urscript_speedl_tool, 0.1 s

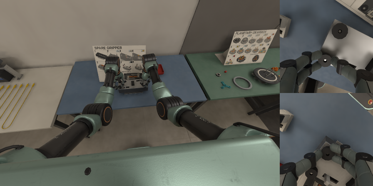R 53 634 495, 0 100 0, -71 0 -70, 15, tips 0 -16 144, 12 15 146, -12 17 146. L -156 635 473, 0 100 0, 88 0 47, 15, tips 0 16 145, 12 -16 146, -12 -16 146. Base. Camera 1529, 0 84 54, 100 0 0

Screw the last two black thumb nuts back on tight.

speedl(in_tool([0.006, -0.001, 0.001, -0.01, 0.01, 2.13]), a=5) # right
rq_move(254) # right
set_thumb([0.000, 0.000, 0.000]) # right
set_index([0.000, 0.000, 0.000]) # right
set_middle([0.000, 0.000, 0.000]) # right
speedl(in_tool([0.001, -0.005, 0.006, -0.01, 0.05, 2.13]), a=5) # left
rq_move(255) # left
set_thumb([0.000, -0.002, 0.012]) # left
set_index([0.000, 0.011, 0.003]) # left
set_middle([0.000, 0.019, 0.005]) # left
set_base([0.000, 0.000, 0.00])
